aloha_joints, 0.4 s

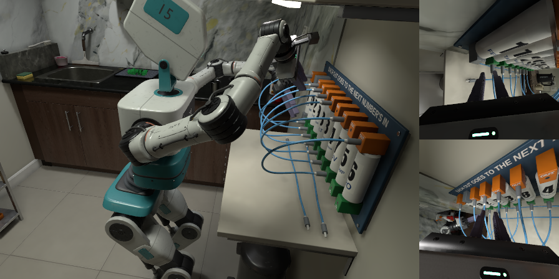R joints 123 24 -76 83 -78 71 -94, 524 37 337, 51 57 -64, -8 -71 -70, 23. L joints 114 67 -103 87 -46 60 -151, 569 264 137, 41 -67 -62, 8 -65 76, 23. Torso joints 266. Base. Camera 326 -859 582, -10 87 -48, 99 14 4
[1.987, 1.167, -1.794, 1.517, -0.810, 1.050, -2.641, 0.18, 2.141, 0.423, -1.324, 1.456, -1.357, 1.245, -1.638, 0.18, 0.266, 0.000, 0.000, 0.000]

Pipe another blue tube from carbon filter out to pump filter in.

[2.056, 1.062, -1.845, 1.392, -0.885, 1.232, -2.416, 0.18, 2.267, 0.691, -1.295, 1.866, -1.312, 1.365, -1.229, 0.18, 0.267, 0.000, 0.000, 0.000]
